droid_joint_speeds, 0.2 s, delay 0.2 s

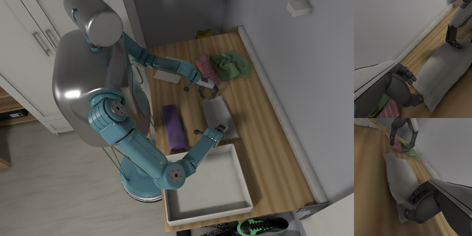R joints 37 39 -64 86 51 -34 0, 469 -148 803, 1 8 -100, 74 67 6, 26, tips 16 29 123, 21 68 125, 4 72 125. L joints 21 16 -42 100 4 -68 37, 465 77 855, 3 -5 -100, -98 18 -4, 40, tips 15 -20 124, 21 -75 125, 4 -74 125. Torso joints 389. Base. Camera 252 -715 1915, 2 55 -84, 98 -19 -11

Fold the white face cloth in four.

[0.01, 0.00, 0.00, -0.02, 0.03, 0.00, -0.02, 0.80, 0.007, 0.053, -0.010, 0.000, -0.039, -0.005, 0.000, -0.007, -0.002, 0.00, 0.00, 0.00, 0.00, 0.00, 0.00, 0.00, 0.59, 0.000, 0.000, 0.000, 0.000, 0.000, 0.000, 0.000, 0.000, 0.000, 0.000, 0.000, 0.000, 0.00]
